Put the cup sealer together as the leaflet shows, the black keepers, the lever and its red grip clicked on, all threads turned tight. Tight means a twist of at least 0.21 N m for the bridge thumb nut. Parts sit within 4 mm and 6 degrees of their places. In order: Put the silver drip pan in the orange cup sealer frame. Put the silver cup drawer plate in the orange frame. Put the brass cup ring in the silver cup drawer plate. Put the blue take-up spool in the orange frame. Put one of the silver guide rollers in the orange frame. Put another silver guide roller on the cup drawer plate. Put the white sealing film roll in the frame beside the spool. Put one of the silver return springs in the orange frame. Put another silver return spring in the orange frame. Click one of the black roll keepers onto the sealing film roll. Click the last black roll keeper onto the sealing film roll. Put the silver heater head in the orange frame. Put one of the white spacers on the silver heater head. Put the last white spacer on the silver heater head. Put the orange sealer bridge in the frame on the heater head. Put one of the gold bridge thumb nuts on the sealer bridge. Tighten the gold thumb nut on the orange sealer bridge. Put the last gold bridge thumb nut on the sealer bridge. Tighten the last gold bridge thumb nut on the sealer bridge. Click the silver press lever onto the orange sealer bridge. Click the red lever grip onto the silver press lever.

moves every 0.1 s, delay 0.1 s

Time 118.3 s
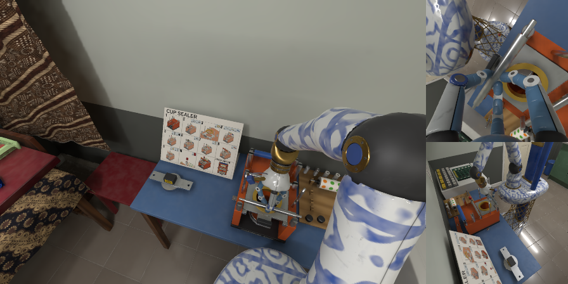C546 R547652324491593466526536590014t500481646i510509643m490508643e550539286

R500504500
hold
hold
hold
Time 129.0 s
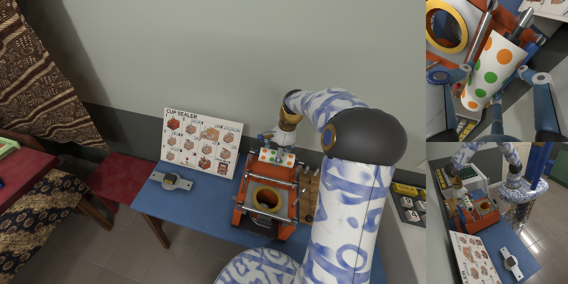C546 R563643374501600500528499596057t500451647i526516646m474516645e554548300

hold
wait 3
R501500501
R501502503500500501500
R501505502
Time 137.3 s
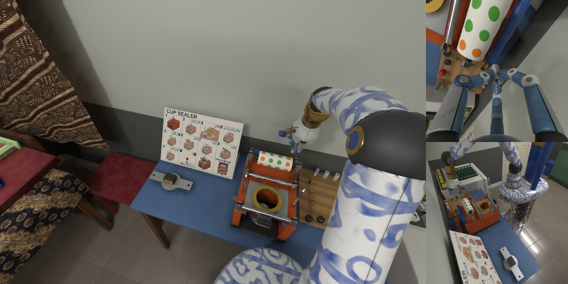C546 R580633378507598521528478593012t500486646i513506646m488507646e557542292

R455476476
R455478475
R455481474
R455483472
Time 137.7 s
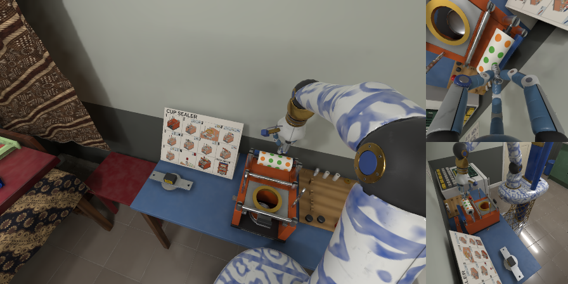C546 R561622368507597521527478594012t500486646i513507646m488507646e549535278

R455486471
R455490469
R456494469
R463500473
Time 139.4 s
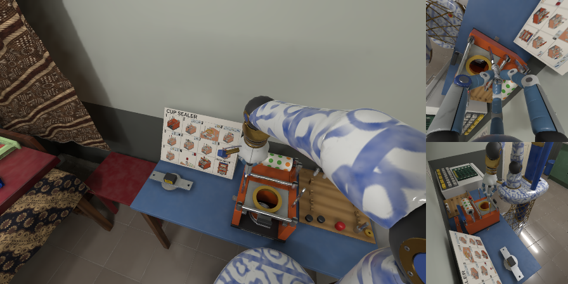C546 R529622345506598518527481594012t500486646i513507646m488507646e543531260

R500513500
R500515500
R500516500
R500521500
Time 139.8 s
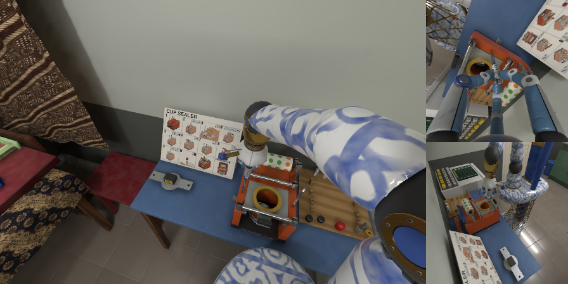C546 R529628346504599516528484595012t500486646i513507646m488507646e543531263

R500527500
R500532499
R500533500
R501534500501500500500
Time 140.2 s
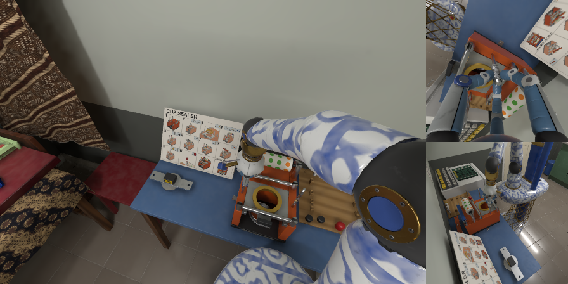C546 R529640346504599515528484595012t500486646i513507646m488507646e543533269

R501534499
R500530499
R500525500
R501514499
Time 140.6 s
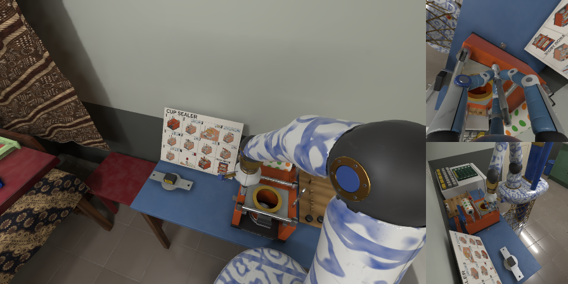C546 R529653346504599516528483595012t500486646i513507646m488507646e542535278

R500504499
hold
hold
hold
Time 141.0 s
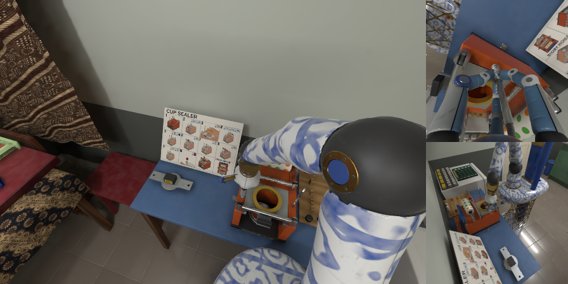C546 R529657345504599516528483595012t500486646i513507646m488507646e541536281

R501500501t500506497i491496496m507496497
Rt500501500i499500500m501500500
Rt500499500i501500500m499501500
R500496500t500499500i501501500m499501500
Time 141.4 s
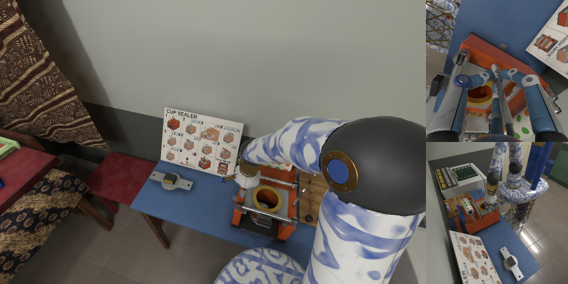C546 R529657346504599516528483595015t500485647i514508647m487508647e541536281

R500481500t500498499i501501499m498501499
R500464500t500498499i502501499m498501499
R501453500t500491500i507504500m493504500
R502448501m493504501
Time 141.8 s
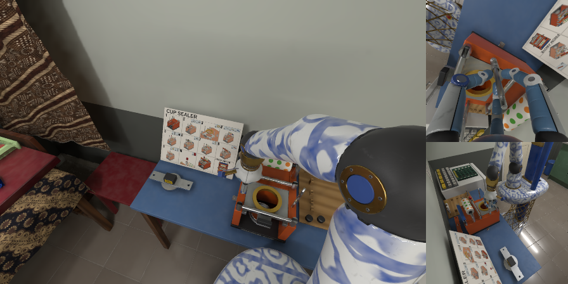C546 R529646346504599517528483595020t500482646i516509646m485509646e542534275

R503445502m494503501
R506446505
R512450509
R519456514499500499500i500501500
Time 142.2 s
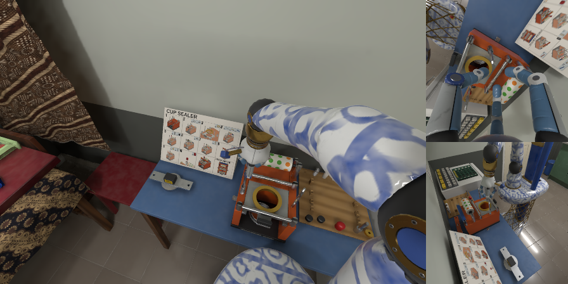C546 R531622347504598517528483595034t500475647i522512647m479512647e543531263

R529470520
R538486525499501499500
R544503528499501498500
R544515527499500498500
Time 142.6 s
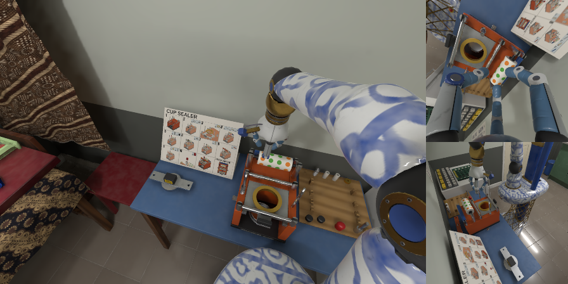C546 R545612356505599515528484595035t500475647i522513647m478512647e545532266

R544522525
R544526523500500498500
R544529522
R543530521500501498500
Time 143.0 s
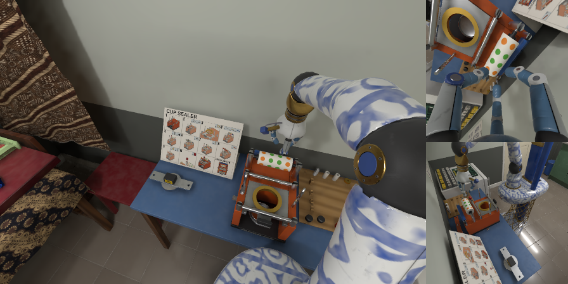C546 R564622367507599514527485595035t500475647i522513647m478512647e549536279

R542531519500501497500
R541532518
R541533518500500498500
R542534517500500498500
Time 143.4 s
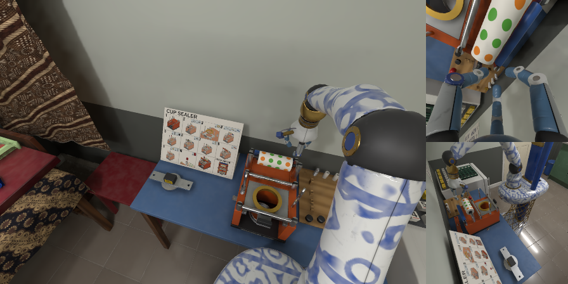C546 R582635376510599513528485595035t500475647i522513647m478512647e556543292

R542534516500500498500
R542534516501500498500
R542535515501500498500
R541535514
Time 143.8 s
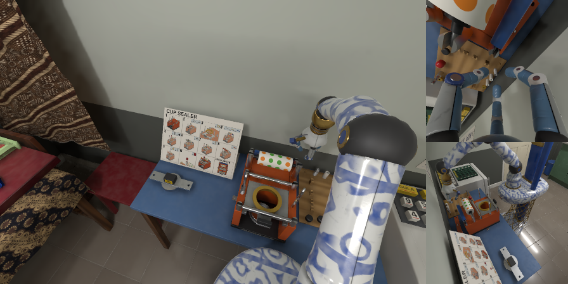C546 R598648382511599512527486595035t500475647i522513647m478512647e565554304

R541535513
R542535513
R541536512501500499500
R539537510
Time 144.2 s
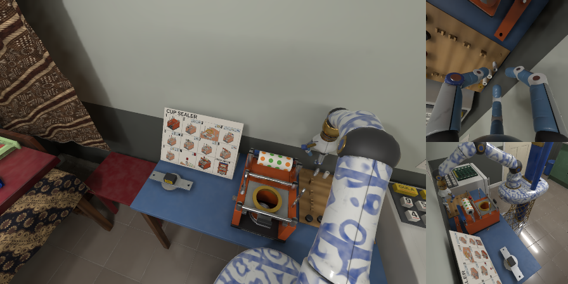C546 R619665389512599511527486595035t500475647i522513647m478512647e576569313

R534538508
R527537506
R516532504
R507525502
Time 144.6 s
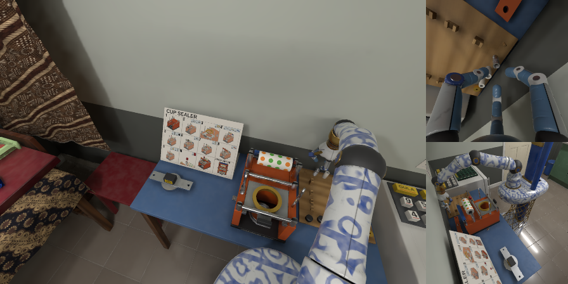C546 R631679392512599511527486595035t500475647i522513647m478512647e586588318

R502514501
hold
hold
hold
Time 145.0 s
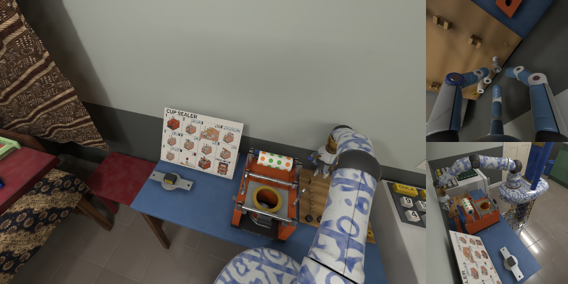C546 R633686392513598512527485595035t500475647i522513647m478512647e587593319

hold
R500510501t500505500i495497500m504498500
R501520502499501500500
R502522503t500505500i495497500m504497500
R502518503t500505500i495497500m505497500
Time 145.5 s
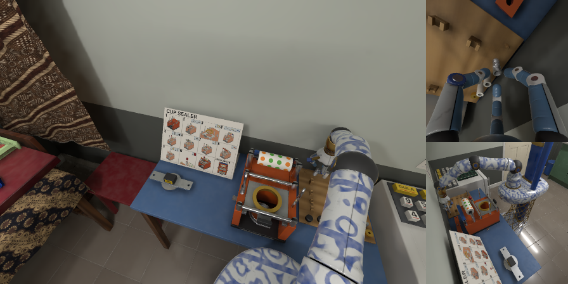C546 R633690393513598511528485595028t500478647i519511647m481511647e588597320

R501510501t500505500i495497500
Rt500505500i495497500m505497500
Rt500505500i495497500m505497500
R500499500t500501500i499499500m503499500
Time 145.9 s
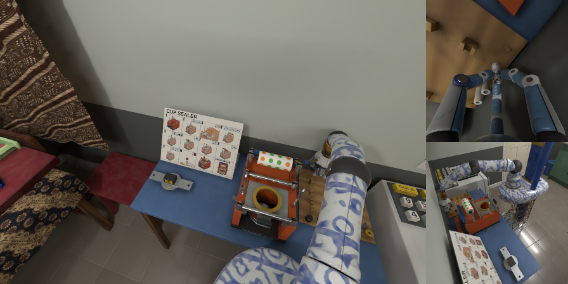C546 R634695393513599511528486595017t500484647i514508647m485508647e588602321

Rt500505497i492496495m507496496
Rt500510494i486492491m512493492
Rt500514492i482490488m516491489
Rt500513494i483490490
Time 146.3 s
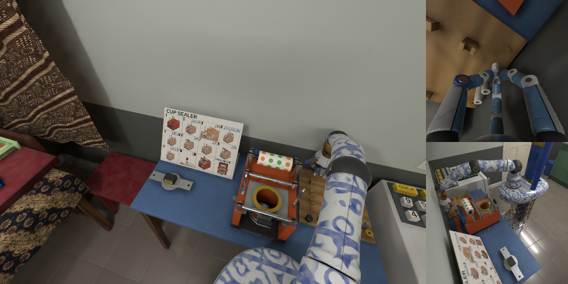C546 R634695393513598511528485595013t500485646i512507647m487507647e588602321

R500497500m516492491
R500485500
R499472499
R495463494
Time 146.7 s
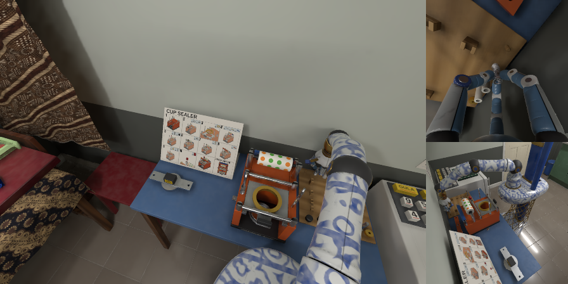C546 R634693393513598511528485595012t500486646i512507647m487507646e588600321

R490460488
R484458481500500500500
R478458475500501500500
R475459471499503500500
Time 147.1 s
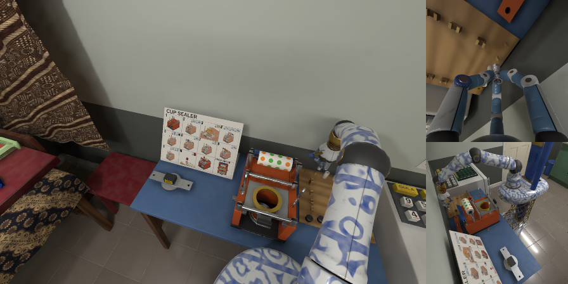C546 R631678390513598512528485595012t500486646i512507647m487507646e584581316

R473460470499504501500
R472461470499505501500
R472462469499506501500
R471463469499506501500
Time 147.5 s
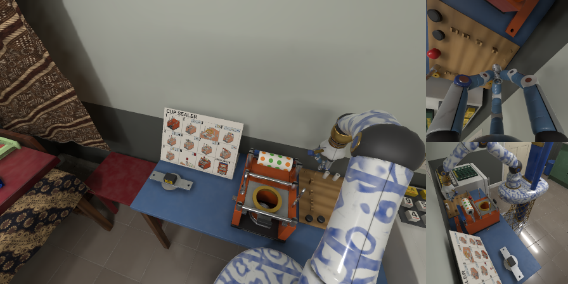C546 R618658376514598512533484593012t500486646i512507647m487507646e574559305

R471464469499506501500
R470465468498507501500
R469466467498508501500
R468467468499507500500
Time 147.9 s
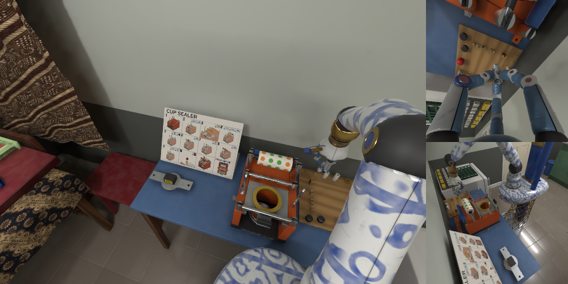C546 R606643362515598511541484590012t500486646i512507647m487507646e563544291

R469468468499507500500
R468468467499507501500m516493492
R467470467499506501500
R466472467499506501500
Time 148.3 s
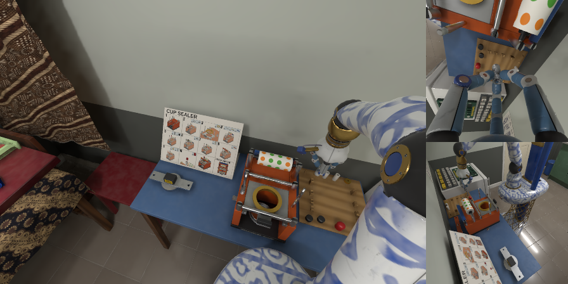C546 R592629348516598509551483585012t500486646i512507647m487507646e553534273

R467475468498506500500
R472482473498504500500
R479492481499502501500
R488504489
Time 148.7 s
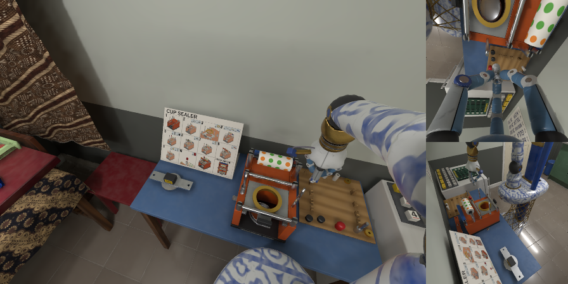C546 R579618334518598508557483581012t500486646i512507647m488507646e547530255

R496512496499501501500
R499509500
R500503500
hold
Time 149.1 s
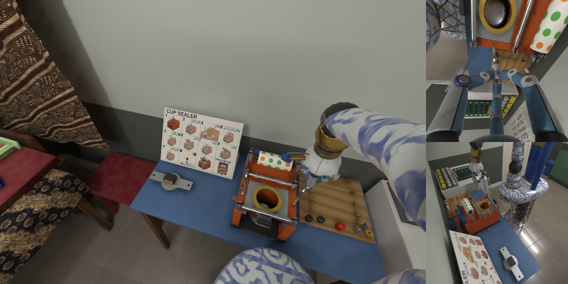C546 R575621331517598507558485580012t500486646i512507647m488507646e547530253

hold
hold
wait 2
R500501500500500502500
R500504500500500504500
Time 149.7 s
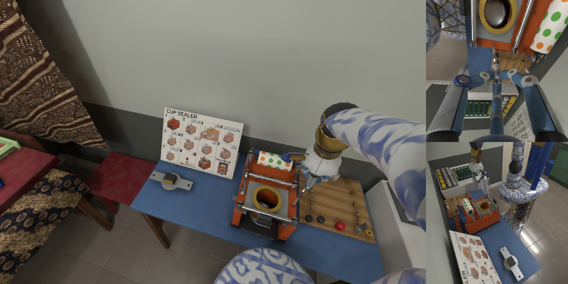C546 R575621331516598507558485580012t500486646i512507647m488507646e547530253

R501508500501500504500
R501513500
R500515500500500500500
R500516500
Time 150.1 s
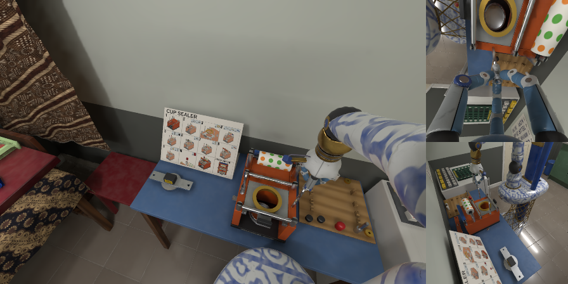C546 R575625331512599508559487580012t500486646i512507647m488507646e547530255

R500521500
R500527500
R500531500
R500533500
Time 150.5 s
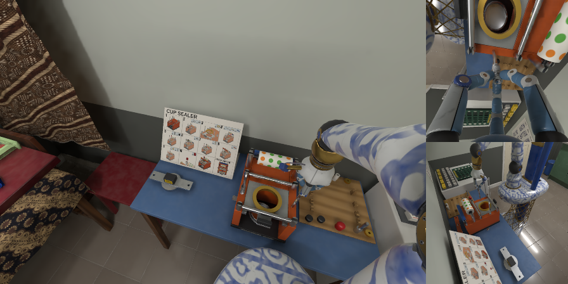C546 R576634332512599507559487580012t500486646i512507647m488507646e548531260

R500534499
R500534500
R500530500
R500524499
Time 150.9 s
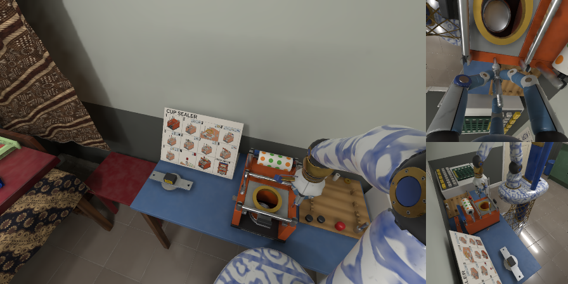C546 R575650332512599507559487580012t500486646i513507647m488507646e550533269

R500514499
hold
hold
hold
